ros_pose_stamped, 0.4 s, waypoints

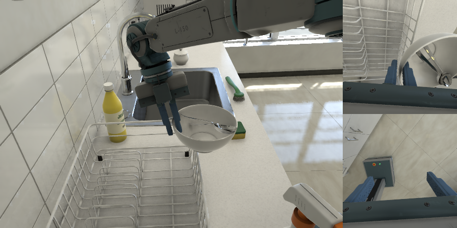R 451 -376 1278, 0 0 -100, 0 -100 0, 110. L 397 665 1130, -35 1 -94, -61 -76 22, 11. Camera 43 1000 1487, 61 -57 -55, -70 -71 -4
right_pose: {position: {x: 0.4505, y: -0.3764, z: 1.2776}, orientation: {x: 1.000, y: 0.000, z: -0.001, w: 0.001}}
right_gripper: {position: 0.1100}
left_pose: {position: {x: 0.3972, y: 0.6646, z: 1.1297}, orientation: {x: 0.923, y: -0.341, z: -0.167, w: 0.056}}
left_gripper: {position: 0.0109}

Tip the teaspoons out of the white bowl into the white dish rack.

right_pose: {position: {x: 0.4504, y: -0.3775, z: 1.2772}, orientation: {x: 1.000, y: 0.000, z: 0.000, w: 0.000}}
left_pose: {position: {x: 0.3872, y: 0.7320, z: 1.1317}, orientation: {x: 0.969, y: -0.171, z: -0.161, w: 0.078}}
left_gripper: {position: 0.0000}
